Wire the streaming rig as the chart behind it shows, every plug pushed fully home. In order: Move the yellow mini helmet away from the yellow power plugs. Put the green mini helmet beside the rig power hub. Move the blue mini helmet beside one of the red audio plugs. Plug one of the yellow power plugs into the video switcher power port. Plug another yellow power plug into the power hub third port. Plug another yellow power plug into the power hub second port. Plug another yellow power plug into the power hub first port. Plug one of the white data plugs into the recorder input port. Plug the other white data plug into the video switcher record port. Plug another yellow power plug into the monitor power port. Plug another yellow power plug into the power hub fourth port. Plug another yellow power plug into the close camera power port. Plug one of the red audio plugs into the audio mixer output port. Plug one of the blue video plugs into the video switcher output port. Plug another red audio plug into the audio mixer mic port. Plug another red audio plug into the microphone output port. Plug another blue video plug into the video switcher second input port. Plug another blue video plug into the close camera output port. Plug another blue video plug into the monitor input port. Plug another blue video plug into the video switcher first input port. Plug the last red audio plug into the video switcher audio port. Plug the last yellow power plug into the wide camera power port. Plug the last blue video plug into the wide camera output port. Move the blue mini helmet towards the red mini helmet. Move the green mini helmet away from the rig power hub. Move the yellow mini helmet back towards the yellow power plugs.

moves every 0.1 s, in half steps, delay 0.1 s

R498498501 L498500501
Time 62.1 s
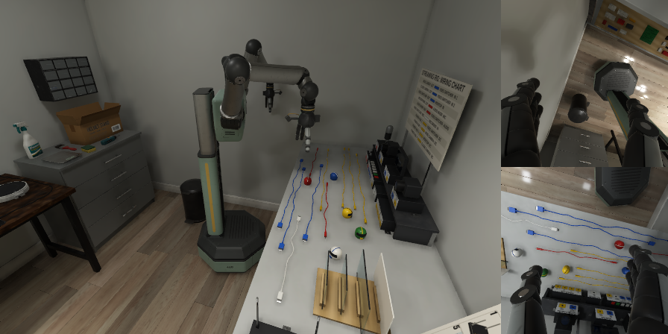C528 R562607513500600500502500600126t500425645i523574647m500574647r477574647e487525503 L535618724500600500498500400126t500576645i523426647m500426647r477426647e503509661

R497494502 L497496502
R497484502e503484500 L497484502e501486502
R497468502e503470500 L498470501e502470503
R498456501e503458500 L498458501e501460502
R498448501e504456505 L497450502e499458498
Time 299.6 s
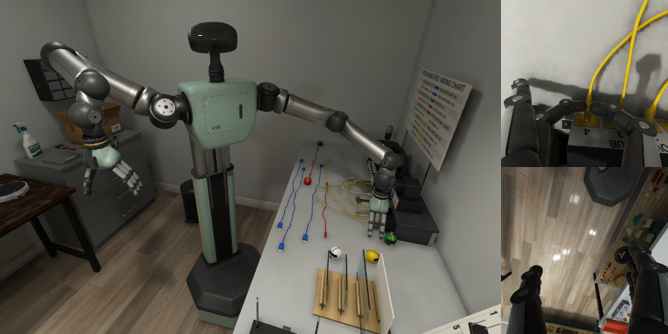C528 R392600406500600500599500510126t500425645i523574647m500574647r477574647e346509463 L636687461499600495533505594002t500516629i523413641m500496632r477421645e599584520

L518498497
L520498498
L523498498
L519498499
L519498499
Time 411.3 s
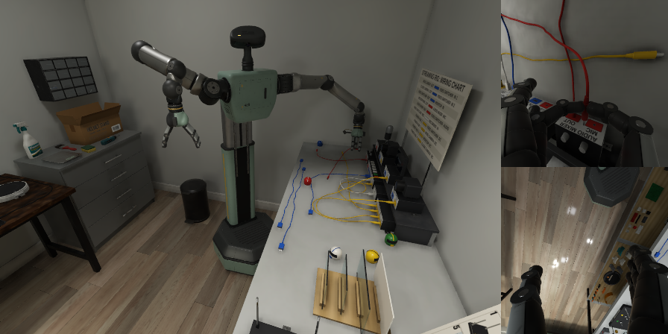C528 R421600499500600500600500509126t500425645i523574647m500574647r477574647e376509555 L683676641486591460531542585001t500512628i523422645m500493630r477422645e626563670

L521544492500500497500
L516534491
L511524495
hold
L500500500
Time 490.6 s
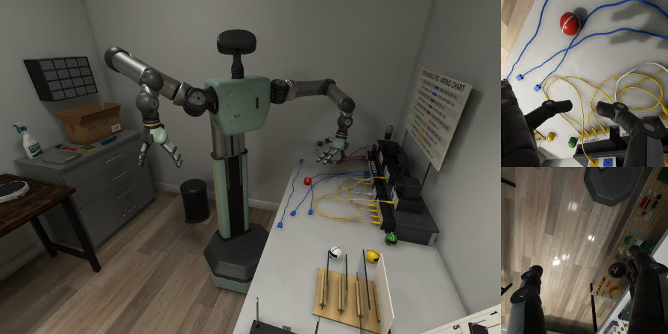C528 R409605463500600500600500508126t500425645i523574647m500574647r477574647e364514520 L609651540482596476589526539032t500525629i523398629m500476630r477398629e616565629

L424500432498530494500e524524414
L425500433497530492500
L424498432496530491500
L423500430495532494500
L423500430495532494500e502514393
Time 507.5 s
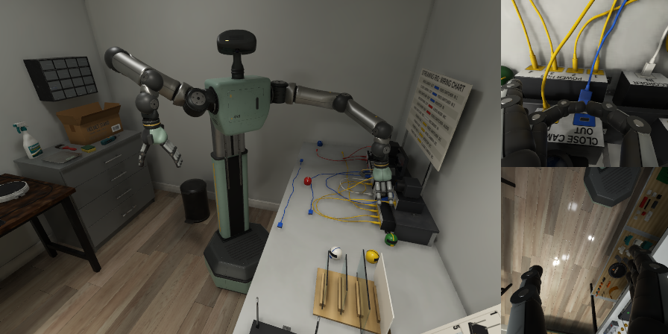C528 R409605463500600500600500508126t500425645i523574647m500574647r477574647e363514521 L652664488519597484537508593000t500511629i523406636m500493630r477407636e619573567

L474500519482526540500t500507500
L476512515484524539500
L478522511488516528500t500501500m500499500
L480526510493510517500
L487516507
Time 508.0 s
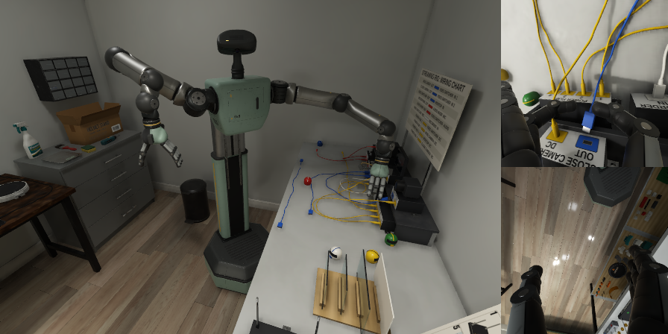C528 R409605463500600500600500508126t500425645i523574647m500574647r477574647e363514520 L645667491485595471548533582020t500519629i523398629m500482630r477398629e621575575

L494504505t500499500m500501500
hold
L500498503
L501502502
L504514499500496500500
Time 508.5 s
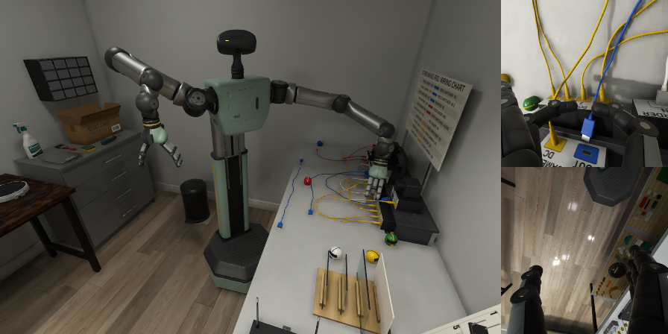C528 R409605463500600500600500508126t500425645i523574647m500574647r477574647e363514521 L644668492483594471548534581018t500519628i523397629m500483630r477398629e620576575

L509528499500494500500
L510534497500492500500
L509536499500492500500
L509534499499494498500
L506534498
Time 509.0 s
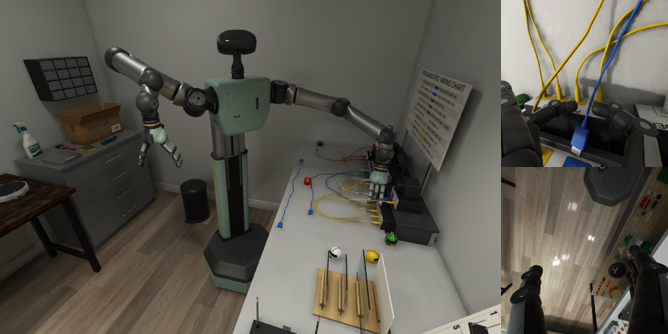C528 R409605463500600500600500508126t500425645i523574647m500574647r477574647e363514521 L647677491484594470543534584018t500519628i523397629m500483630r477398629e619580572

L504530499
L502526499
L500514500
hold
hold
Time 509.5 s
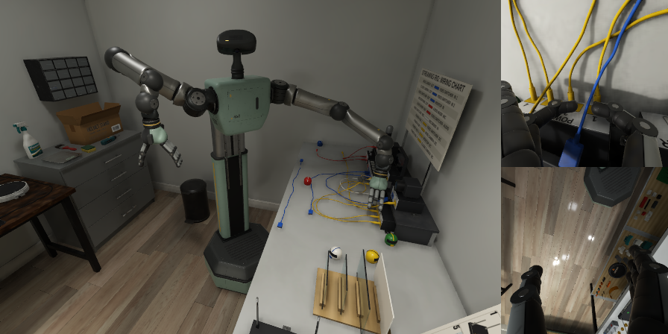C528 R409605463500600500600500508126t500425645i523574647m500574647r477574647e363514521 L648683490485594469543535584018t500519628i523397629m500483630r477396628e617584568

Lt500499500m500501500
Lt500496500m500505500
L498502501
Lt500496500m500505500
Lt500496500m500505500
Lm500505500
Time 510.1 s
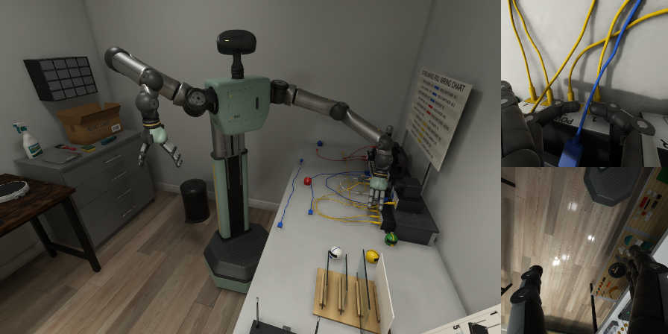C528 R409605463500600500600500508126t500425645i523574647m500574647r477574647e363514521 L648683490485594469543535583010t500515629i523397629m500487630r477396628e617585568

Lt500497500m500505500
Lt500496500m500505500
Lt500496500m500505500
Lt500496500m500505500
Lt500495500m500505500
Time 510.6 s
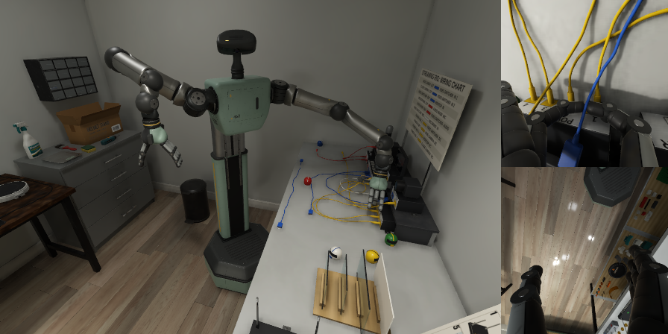C528 R409605463500600500600500508126t500425645i523574647m500574647r477574647e363514521 L648683490485594469543535583000t500511629i523397629m500494631r477396628e617585568

Lm500505500
Lt500499499m500502499
Lt500490493i500502501m500516489r500503503
Lt500482486i500504504m500527476r500505505
Lt500477480i500506505m500533466r500506505
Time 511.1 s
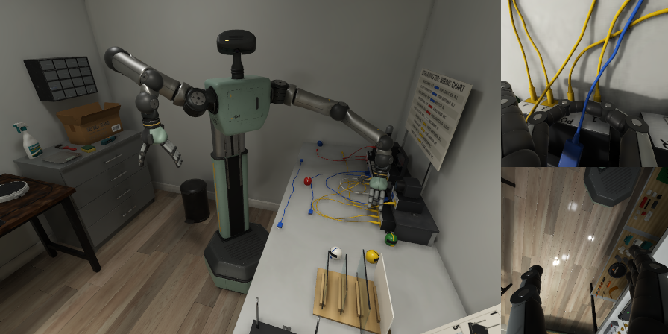C528 R409605463500600500600500508126t500425645i523574647m500574647r477574647e363514521 L648683490485594469543535583000t500509630i523398630m500496631r477396628e617585568

Lt500479483i500506505m500531469r500506505
Li500506505m500530470r500506505
Li500506505r500506505
Li500507505r500506505
L498500504r500506505
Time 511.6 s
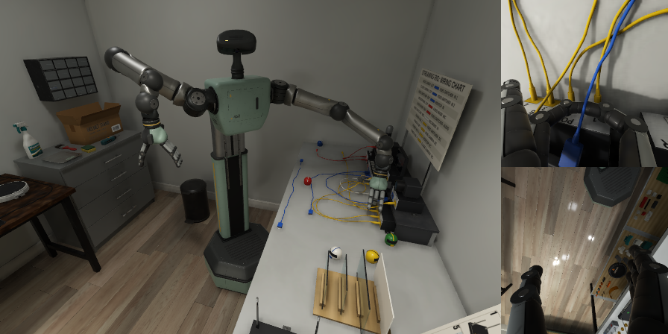C528 R409605463500600500600500508126t500425645i523574647m500574647r477574647e363514521 L647683490485594469543535583000t500507628i523406636m500498630r477400631e617585568

L496494505i500503502m500531470r500506505
L495488506i500503502r500506505
L492480506i500503502r500506505
L489470508r500507505e510480517
L483460510r500507505e515474524
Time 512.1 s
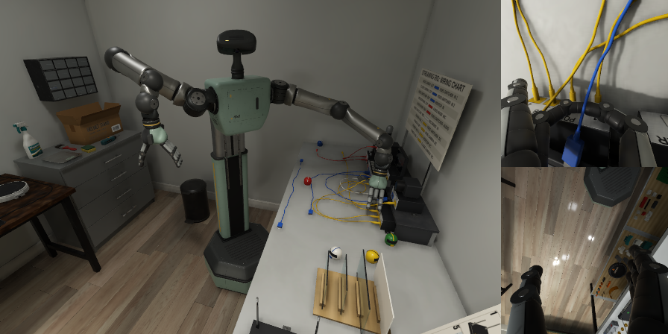C528 R409605463500600500600500508126t500425645i523574647m500574647r477574647e363514521 L647681491485594469543534584000t500507628i523412641m500497630r477405636e618583570

L478456511
L475454510r500504503
L477456512r500502501
L484472509r500501500
L494490502r500499499
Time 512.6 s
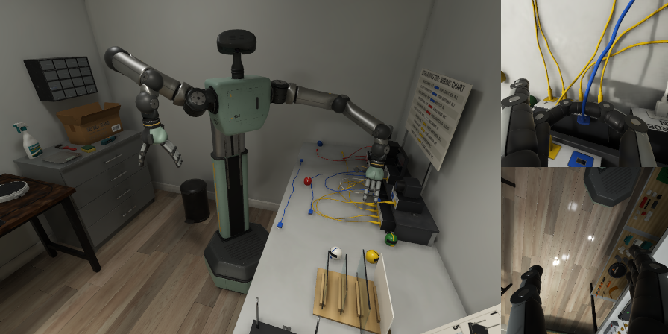C528 R409605463500600500600500508126t500425645i523574647m500574647r477574647e363514521 L641670493485594469543534584000t500507628i523414642m500497630r477412641e621577580

L498498501501500502500
hold
hold
hold
hold
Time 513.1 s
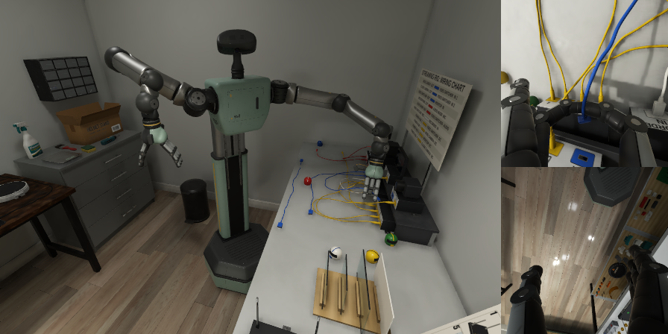C528 R409605463500600500600500508126t500425645i523574647m500574647r477574647e363514520 L641668493485594470543534584000t500507628i523414642m500497630r477416643e621577580

hold
L480480507
L458460510500502500500
L442458512502512499500
L435466510505524496500
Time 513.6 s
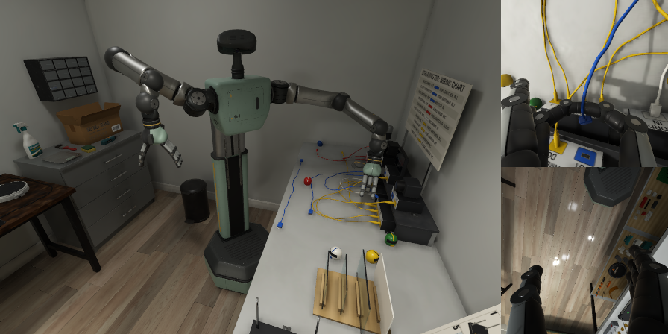C528 R409605463500600500600500508126t500425645i523574647m500574647r477574647e363514520 L636664495485594470543534584000t500507628i523414642m500497630r477416643e622575584

L439480504506532495500
L448492500509538496500
L457498499509540496500
L460498499506540495500
L462504502505538494500
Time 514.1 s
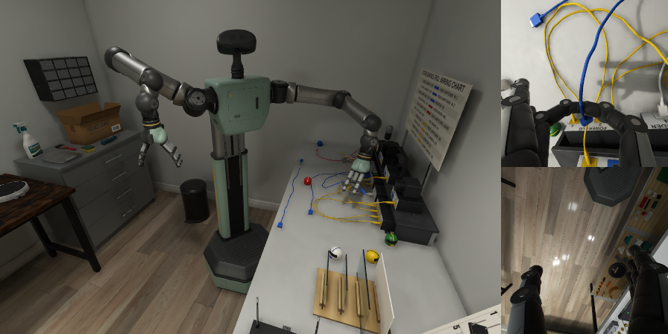C528 R409605463500600500600500508126t500425645i523574647m500574647r477574647e363514520 L621660496482596481568527569000t500507628i523414642m500497630r477416643e622572581

L465504503507538493500e493488466
L465506503507538493500e494478457
L466510500504538492500e493480466
L466514500504538492500
L466516505504538492500
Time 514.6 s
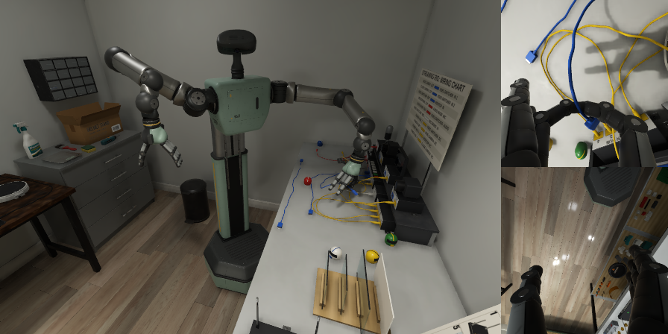C528 R409605463500600500600500508126t500425645i523574647m500574647r477574647e363514520 L612662496484598492590518540000t500507628i523414642m500497630r477416643e621569573

L465520506501538492500
L464524504501532492500
L466526505501520494500
L469524505
L484512504500502500500
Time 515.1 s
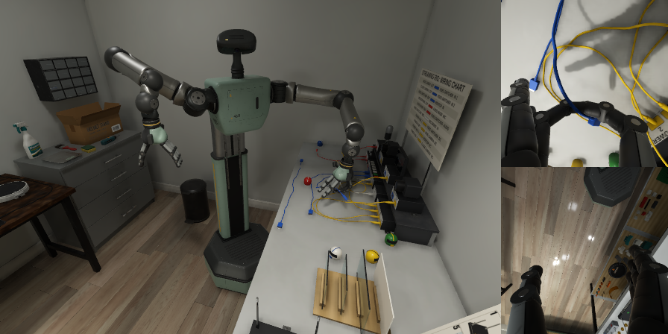C528 R409605463500600500600500508126t500425645i523574647m500574647r477574647e363514520 L602668497490599499599510512000t500507628i523414642m500497630r477416643e619570567

L495502504
hold
hold
hold
hold
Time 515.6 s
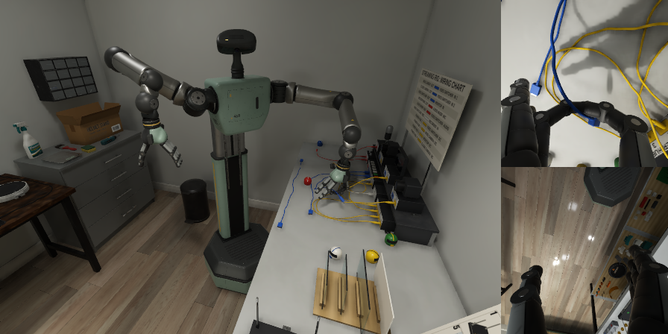C528 R409605463500600500600500508126t500425645i523574647m500574647r477574647e363514520 L600670497490599499599510511000t500507628i523414642m500497630r477416643e619571566

hold
hold
L499510506
L497524510
L495536514
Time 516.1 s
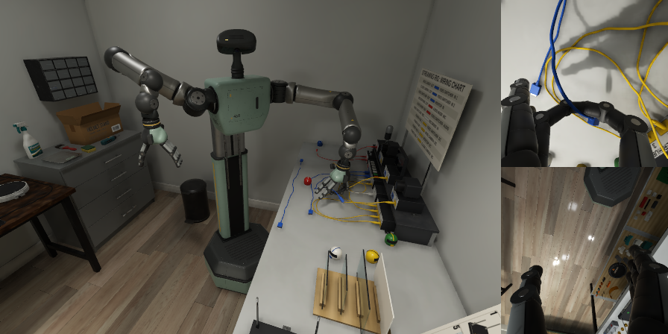C528 R409605463500600500600500508126t500425645i523574647m500574647r477574647e363514520 L600671498490599499599510511000t500507628i523414642m500497630r477416643e619572566

L495544514
L495544511
L495538511
L494534512
L492530513
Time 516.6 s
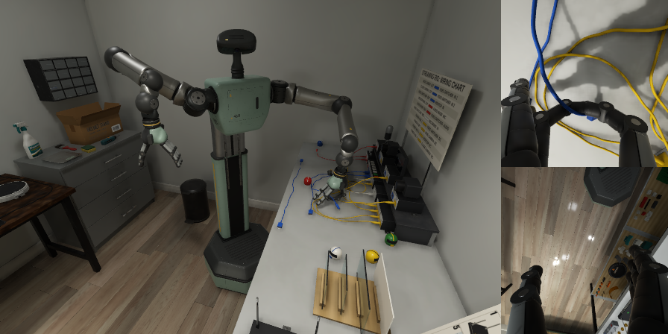C528 R409605463500600500600500508126t500425645i523574647m500574647r477574647e363514520 L599682500490599499599510511000t500507628i523414642m500497630r477416643e618577567

L493524515
L495518514e500504500
L497516510
L497510507
L498504504
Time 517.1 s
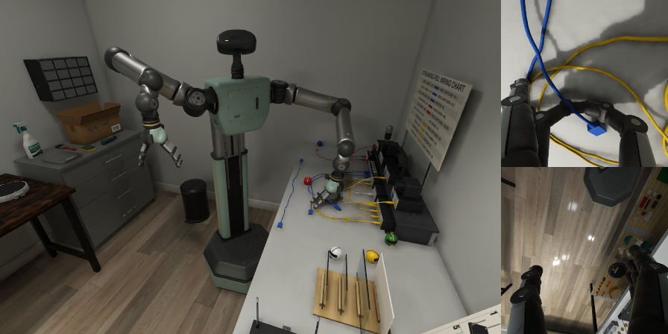C528 R409605463500600500600500508126t500425645i523574647m500574647r477574647e363514521 L597689503490599499599510511000t500507628i523414642m500497630r477415643e618580567

Li500500499
hold
Li500501501
Li500506503
Li500506503
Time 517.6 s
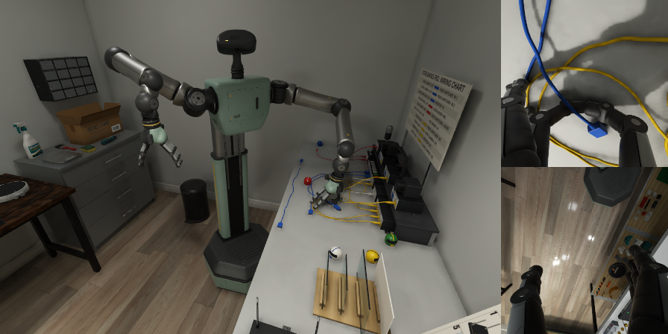C528 R409605463500600500600500508126t500425645i523574647m500574647r477574647e363514521 L597690503489599499599511511000t500507628i523413641m500497630r477415643e618580568

Lt500482485i500503501m500529473
Lt500494493i500495497m500513487r500493496
Lt500511499i500487491m500490498r500488491
Lt500518502i500487491m500479501r500482486
Li500489491r500487489
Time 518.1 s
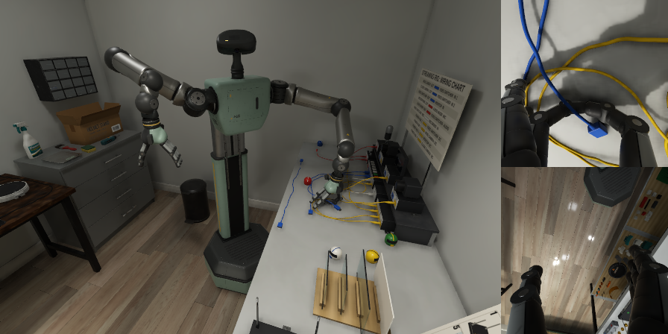C528 R409605463500600500600500508126t500425645i523574647m500574647r477574647e363514520 L597690503489599499599511511000t500509627i523409638m500496628r477411640e617580568

Li500493494
Lt500506501
Li500498498
Lt500501499
hold
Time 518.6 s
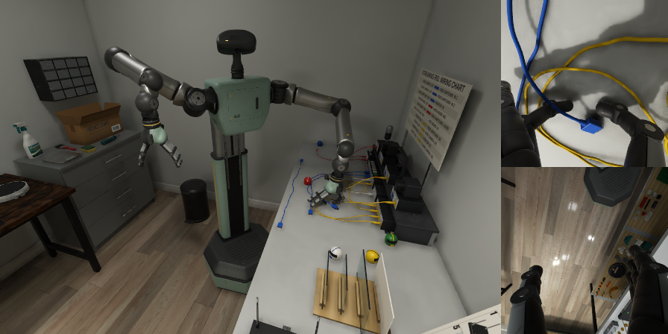C528 R409605463500600500600500508126t500425645i523574647m500574647r477574647e363514521 L597690503490599499599510511031t500525629i523397629m500477631r477398629e617580567

hold
hold
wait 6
L500492503
L500482503
L502476499496496498500
